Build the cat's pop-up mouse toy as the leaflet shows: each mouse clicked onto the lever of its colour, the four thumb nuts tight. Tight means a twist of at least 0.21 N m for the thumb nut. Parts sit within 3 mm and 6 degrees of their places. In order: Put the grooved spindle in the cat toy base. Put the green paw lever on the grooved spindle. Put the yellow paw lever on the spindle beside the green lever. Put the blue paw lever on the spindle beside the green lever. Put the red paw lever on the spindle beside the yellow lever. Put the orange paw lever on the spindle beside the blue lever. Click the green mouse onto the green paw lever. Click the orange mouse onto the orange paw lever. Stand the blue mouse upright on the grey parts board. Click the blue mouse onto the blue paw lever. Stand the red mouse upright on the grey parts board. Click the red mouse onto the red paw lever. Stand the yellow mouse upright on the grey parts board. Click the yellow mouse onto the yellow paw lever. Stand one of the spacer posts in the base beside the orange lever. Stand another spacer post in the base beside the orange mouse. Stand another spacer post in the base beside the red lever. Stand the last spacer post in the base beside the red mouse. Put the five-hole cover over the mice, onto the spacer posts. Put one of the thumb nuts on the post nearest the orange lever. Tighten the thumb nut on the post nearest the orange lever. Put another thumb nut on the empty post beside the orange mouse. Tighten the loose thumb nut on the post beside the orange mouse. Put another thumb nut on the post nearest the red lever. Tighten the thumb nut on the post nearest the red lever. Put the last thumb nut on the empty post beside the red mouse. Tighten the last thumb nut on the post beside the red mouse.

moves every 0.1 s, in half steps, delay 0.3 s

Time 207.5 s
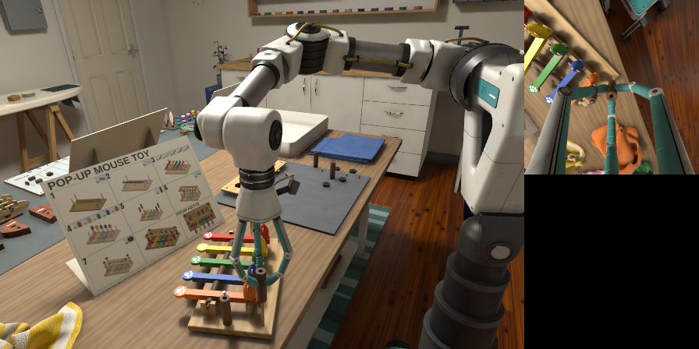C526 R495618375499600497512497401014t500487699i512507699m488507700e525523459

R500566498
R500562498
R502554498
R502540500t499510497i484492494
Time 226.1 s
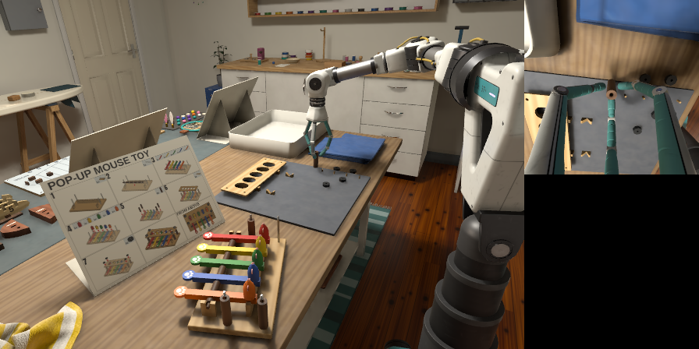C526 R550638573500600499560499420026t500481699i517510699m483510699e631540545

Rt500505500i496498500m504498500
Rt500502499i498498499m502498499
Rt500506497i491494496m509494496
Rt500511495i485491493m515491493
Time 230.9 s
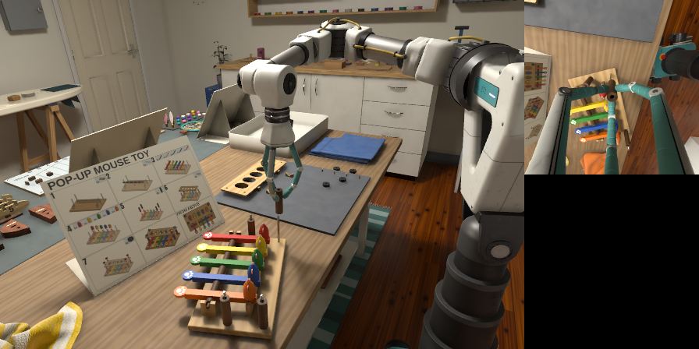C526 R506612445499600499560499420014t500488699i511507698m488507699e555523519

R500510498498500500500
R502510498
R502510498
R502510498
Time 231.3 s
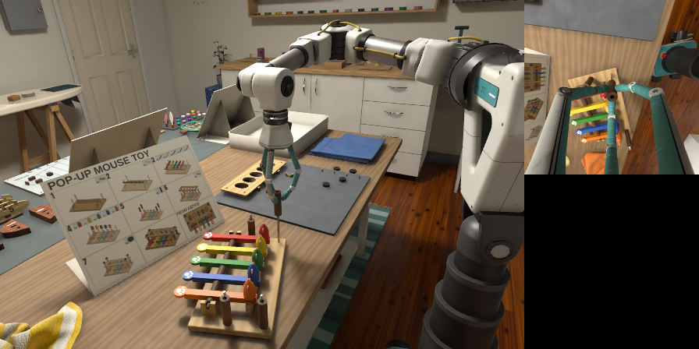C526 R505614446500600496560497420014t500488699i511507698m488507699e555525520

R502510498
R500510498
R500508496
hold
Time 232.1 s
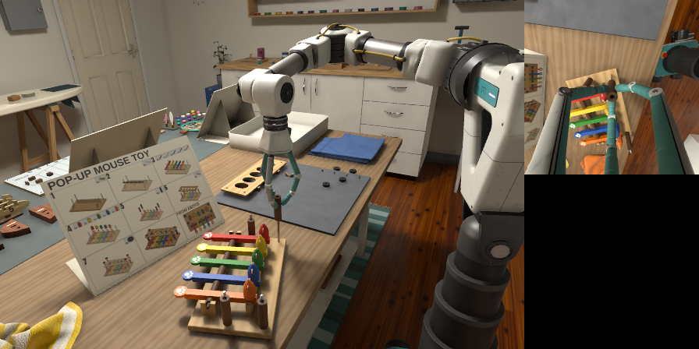C526 R505618446500600496560497420014t500488699i511507698m488507699e555527520

R502516498
R502536498
R502558498
R500566498
R502562498
R502552498
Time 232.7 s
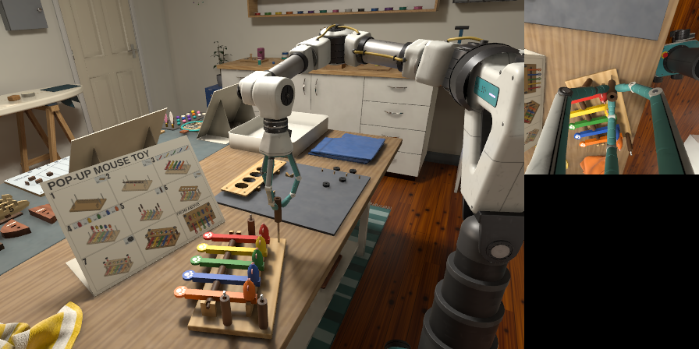C526 R505620446500600496560497420014t500488699i511507698m488507699e555528520

R502540498
R500532498
R502526498e498510498
R502522498
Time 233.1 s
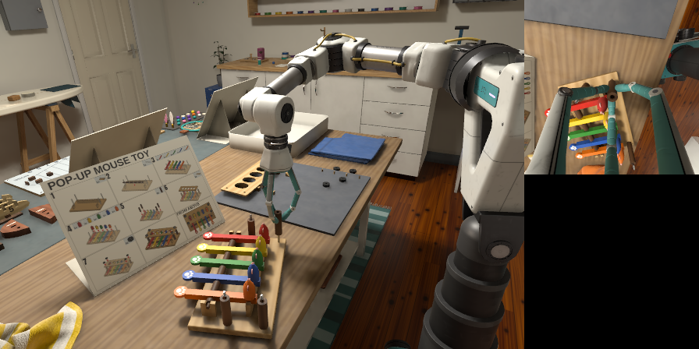C526 R505631446500600496560497420013t500489698i511508699m487508699e553534519

R500514498
hold
hold
Rt499509497i484493494m519491492
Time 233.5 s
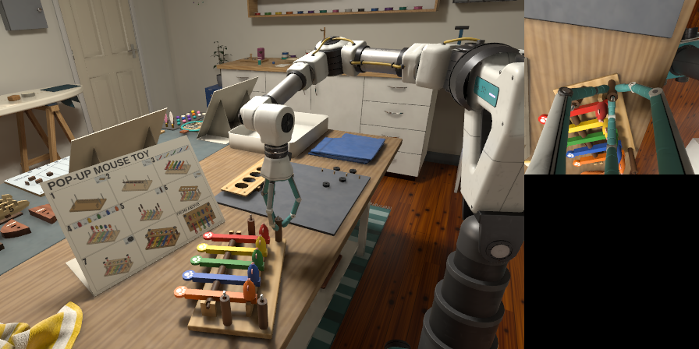C526 R505636446500600496560497420013t500489698i511507699m488508699e553535519

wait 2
Rt500505499i492496498m510495497
Rt500500501i500499500m500499500
Rt500499500i501500500m499500500
R502496498t500498499i501501499m499501499
R502476498t500498499i501501499m499501499
R502448498t500497500i502501500m498501500
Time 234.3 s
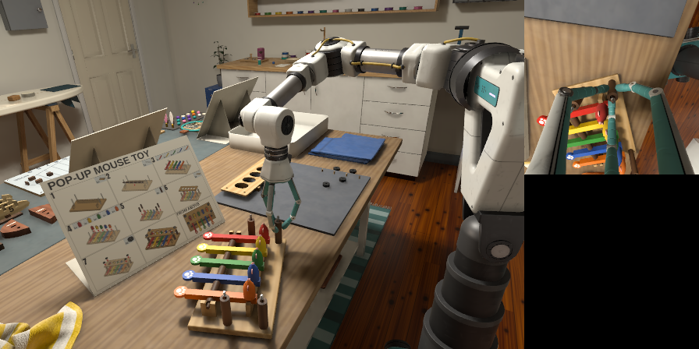C526 R505637446500600496560497420016t500488699i513508699m486509699e552536519

R502408498t500493501i505503501m495502501
R502380504t500493501m496502501
R500372528500496500500
R497384560502492500500t500497500i502501500m498501500e553448537
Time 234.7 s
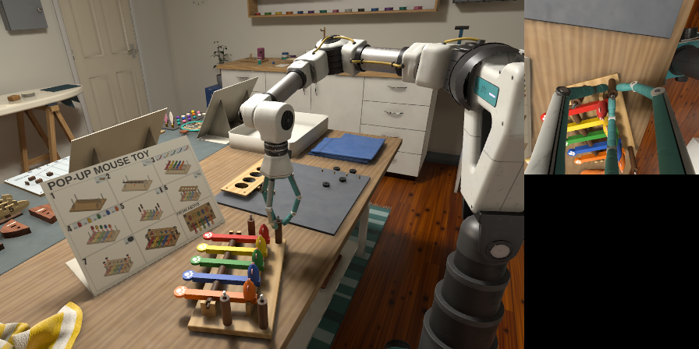C526 R505632446500600496560497420021t500485699i515509699m484510699e553534519

R495426596502488500500t500492500i507503500m494503500
R492468622502486500500t500487500i511506500m489506500
R492506638502486498500t500484500i514508500m486508500
R490526644502486500500t500484500i515508500m485508500
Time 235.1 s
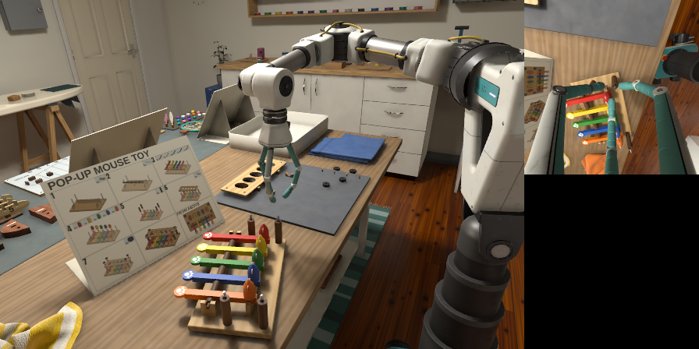C526 R505613452499600496562498421033t500477699i519512699m480512700e558526523

R490534644502484500500t500484500i515508500m485508500
R490536644502484500500t500484500i515508500m485508500
R492536644504484500500t500484500i515509500m486509500e558518531
R492536644504484500500t500484500i515509500m486509500
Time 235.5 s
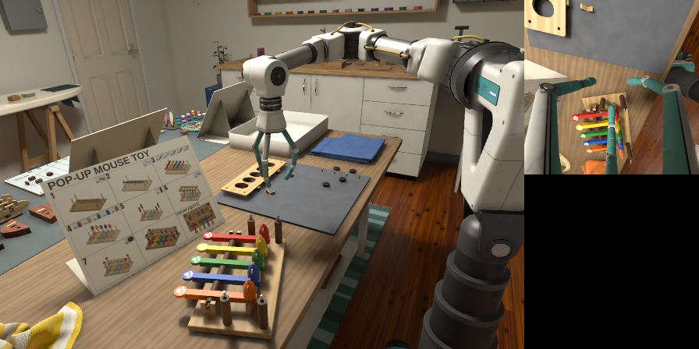C526 R503613475500600496568498427074t500456699i537521699m463521700e570527531

R490534644504484502500t500484500i514509500m486509500
R490534644504484502500t500484500i514508500m485508500
R490536646504484502500t500484500i514508500m485508500
R492536644504484502500t500485500i513507500m487507500
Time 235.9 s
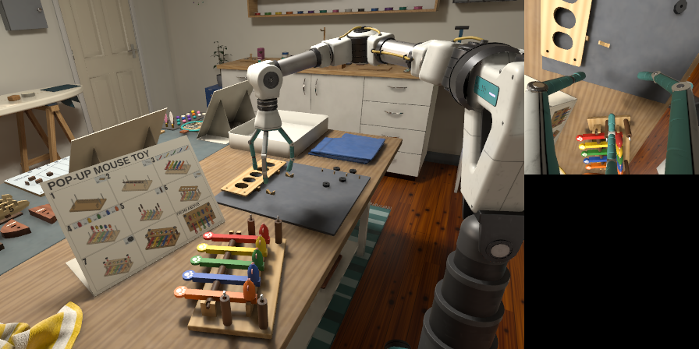C526 R501620499500600497575498433119t500434700i557533700m443533700e580530537

R492536644502484500500
R492536644502486500500
R490538642504486502500e488518496
R492540636504486502500e482524494
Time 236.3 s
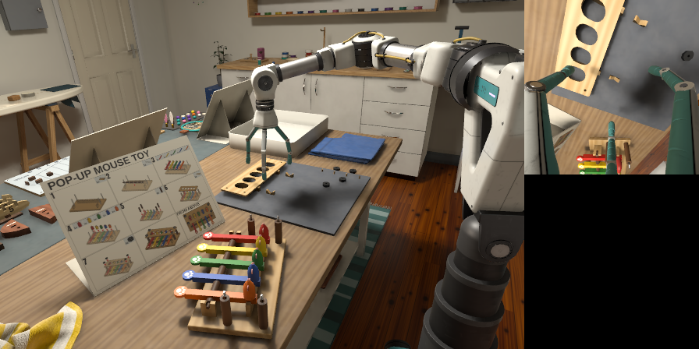C526 R499626524500600498580499441162t500412700i576544700m424544700e585534539

R493540610504488502500e478526492
R497542578504492502500e478530492
R499528542
R500512518502498502500
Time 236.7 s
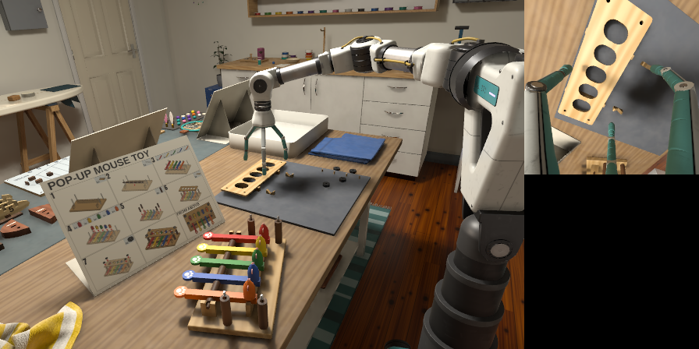C526 R497634549500600499585499448165t500410700i577544700m423544700e584539539

hold
hold
hold
hold
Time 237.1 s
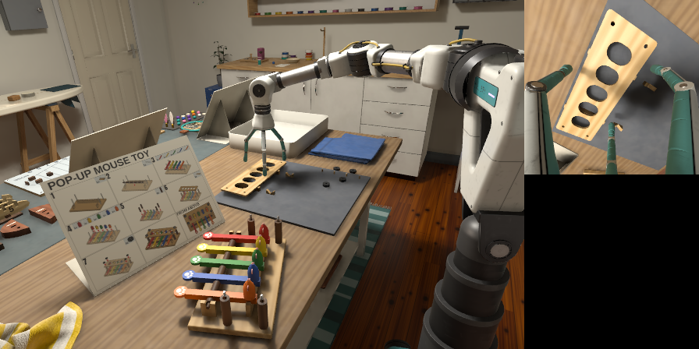C526 R497638555500600500586500450165t500410700i577544700m423544700e582541538

hold
hold
R502496496
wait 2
R502512494
R502528494500498498500
R502542494
R500544496t500503500i498499500m501500500
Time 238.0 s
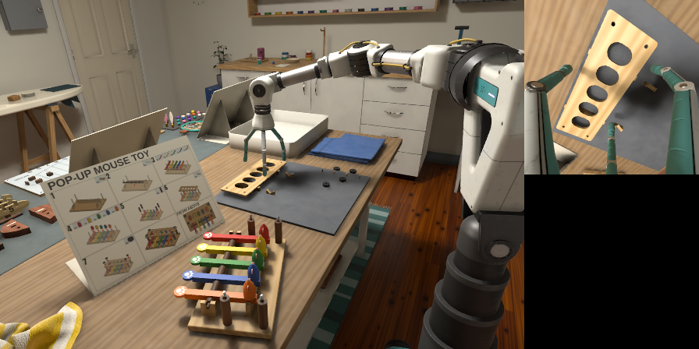C526 R497638555500600500586500450165t500410700i577544700m423544700e582541538

R500532496t500508500i493496500m506497500
Rt500512500i490495500m509495500
Rt500511500i491495500m508495500
Rt500499500i491494500m508495499
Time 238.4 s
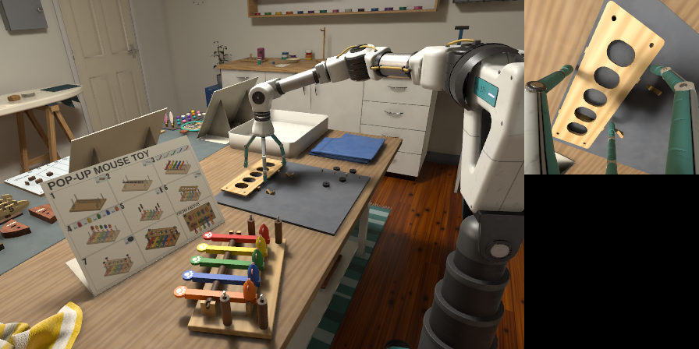C526 R497645555501600500587499450162t500413700i575543700m424544700e581543537

Rt500506501i495495501m504496501
Rt500515503i490491503m510492503
Rt500524503i486489503m515488503
Ri487487502m514487502
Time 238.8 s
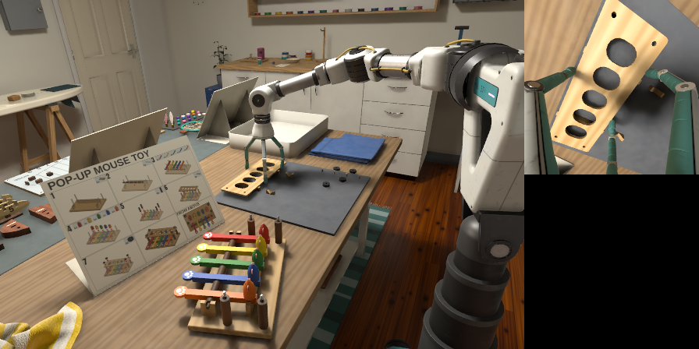C526 R497646555501600500587499450144t500417699i564539699m434539699e580545537

Rt500520502i491486501m509486501
Rt500519502i494484501m506485501
Rm505484501
hold
Ri495484501m504484501
Ri496484501m503484501
R502484496
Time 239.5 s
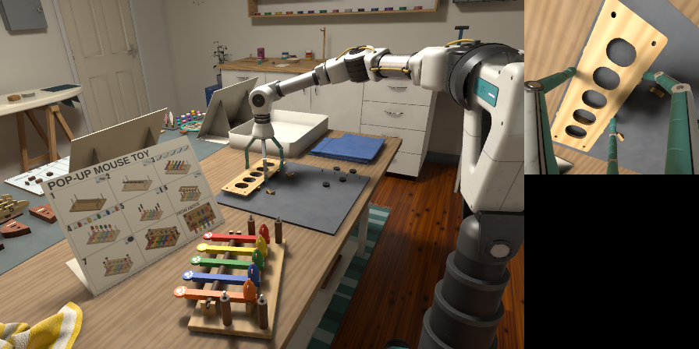C526 R497646555501600500587499450136t500419699i559538701m439538701e580545537

R502460496i486489501m513490502
R502426492
R502392480
R501386450500496500500i493486501m506488501
R503404410500494500500
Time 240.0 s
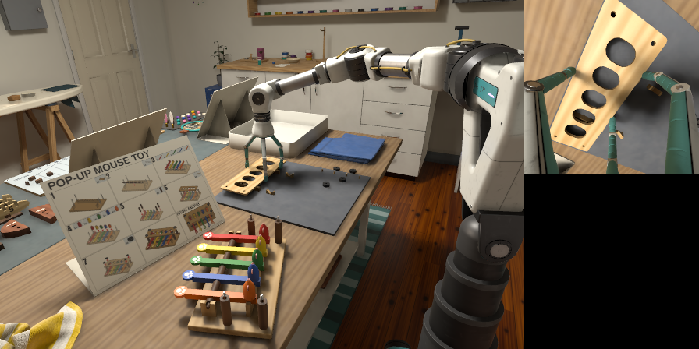C526 R497643555501600500587499450133t500419699i557539701m442538702e580544537

R502434376500490500500i495485501m504487500e506466502
R502462354500488500500
R504480346500488498500i496484501m503486500
R504490342500488498500
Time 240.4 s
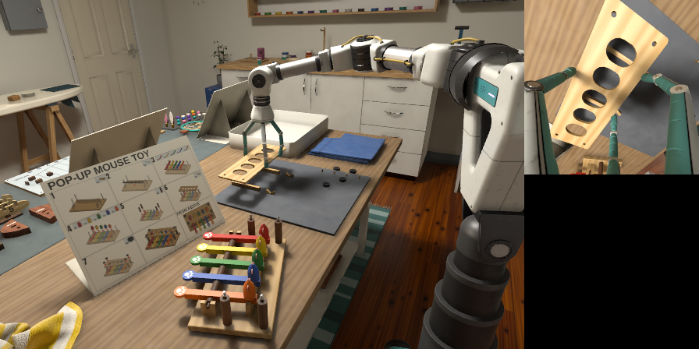C526 R497627546500600500588500452130t500419699i554539702m445538702e584537539

R504492342498488500500
R504490340498488500500m502486501
R504490342498488500500i491489501m508489501e456488479
R504490342498488500500
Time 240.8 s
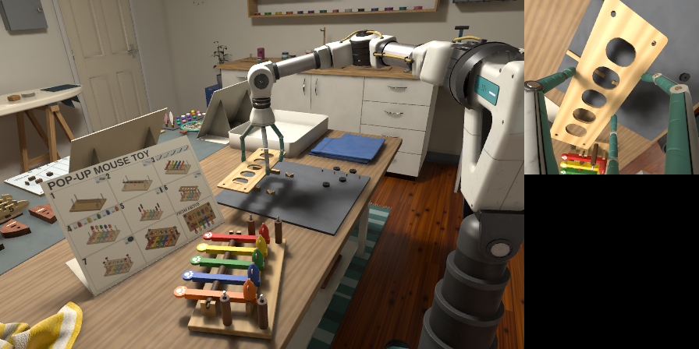C526 R497624521500600501591500458131t500419699i555538702m445538702e583533538

R504492342498488500500
R504492342500488500500t500519503i492487501
R504492342500488500500
R504492342500488500500
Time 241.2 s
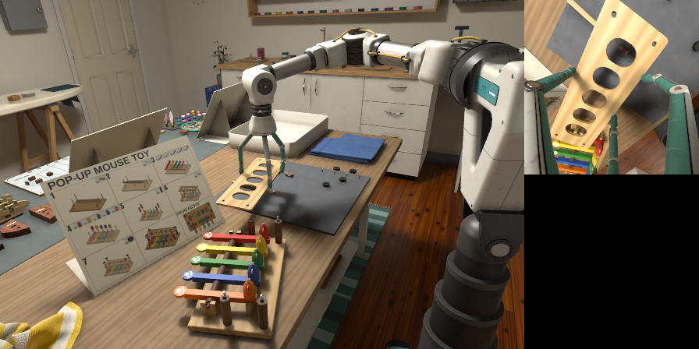C526 R497623495500600500594500465130t500419699i554539702m445538702e576531535

R504492340498488500500e421496441
R504492342498488500500i493487501e419494433
R504492342498488500500e419492425
R502490342498488500500e421494419
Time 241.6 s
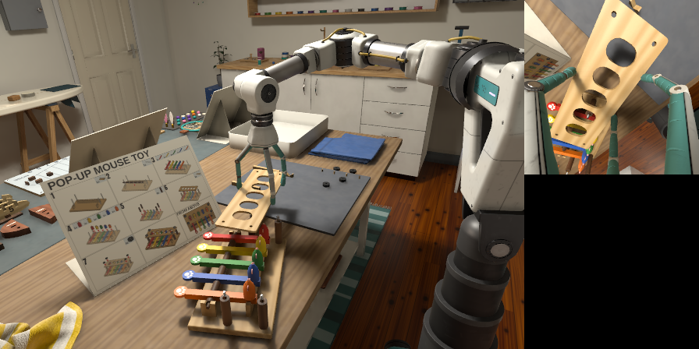C526 R497622469500600501596500471130t500419699i554539702m445538702e563530527

R504492342498488500500
R504496344498488500500i494486501m506488501
R504506362498488500500
R503516390
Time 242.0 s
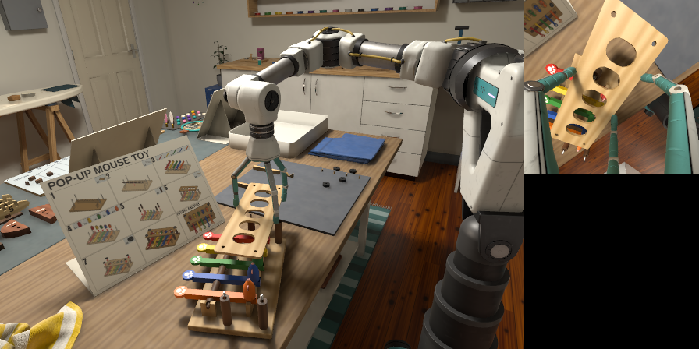C526 R497621443500600500598500478130t500419699i554539702m445538702e549529515

R503518428498494500500
R503514462i492488500m507489500
hold
hold
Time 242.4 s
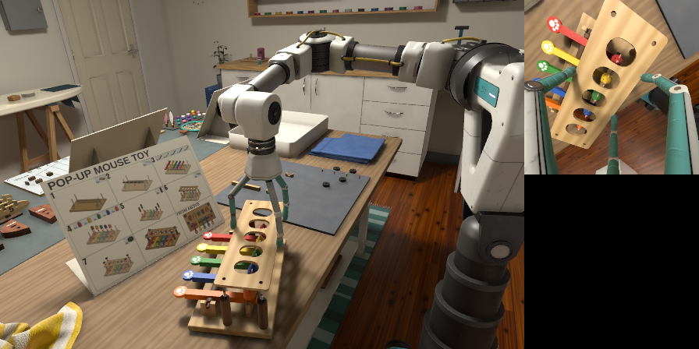C526 R498623421501600500599499484130t500419699i554538702m446538702e538530500

R502498498500500502500
hold
hold
hold
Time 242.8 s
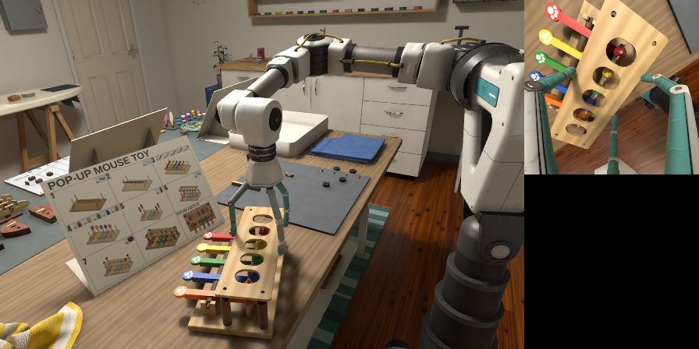C526 R498624419501600499599499485129t500419699i553538702m446538702e536531496

R500500500498500500500
R498506502
R496510502496500498500
R498512500
R500512498
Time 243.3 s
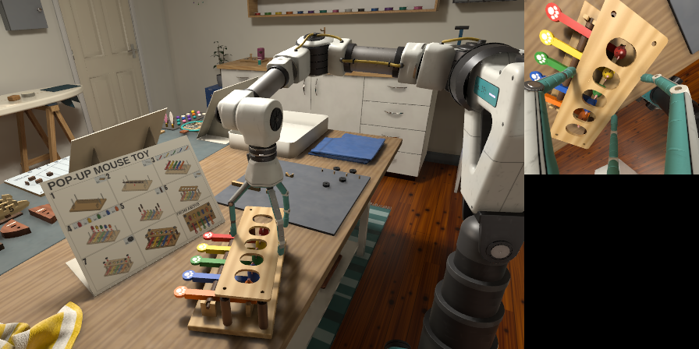C526 R498624419501600499599499485129t500419699i553538702m446538702e536531497

R502512498
R502512498
R500512498
R500512498i493487501
